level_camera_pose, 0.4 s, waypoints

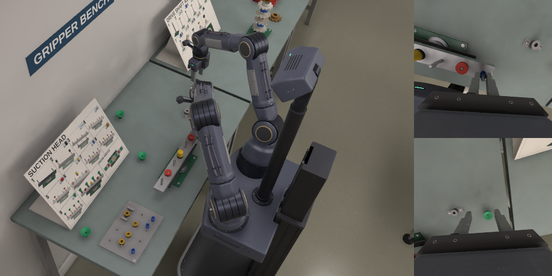R 121 1439 1534, 1 100 0, 57 -1 82, 52. L 127 1454 1235, 0 100 0, 22 0 97, 14. Base. Camera 1571, 9 77 63, 99 -12 0
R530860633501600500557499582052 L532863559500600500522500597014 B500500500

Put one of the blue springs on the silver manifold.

L532866559500600500522500597008
